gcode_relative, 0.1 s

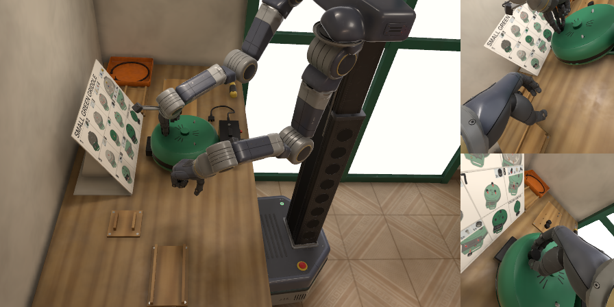R 509 -38 120, 0 -1 -100, 0 -100 1, 20, tips 16 28 124, 24 63 125, 7 63 126, -10 43 56, -22 42 50. L 456 279 163, 0 0 -100, -72 70 0, 41, tips 15 -19 125, 24 -74 125, 6 -75 125, -10 -40 66, -21 -39 59. Base. Camera 544 1091 1092, -17 -70 -69, -98 17 8

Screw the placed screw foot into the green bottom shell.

T1 G91 G1 X0.0 Y0.0 Z0.0 A0.0 B0.0 C0.0 S5.2
T2 G91 G1 X0.0 Y0.0 Z0.0 A0.0 B0.0 C0.0 S41.1
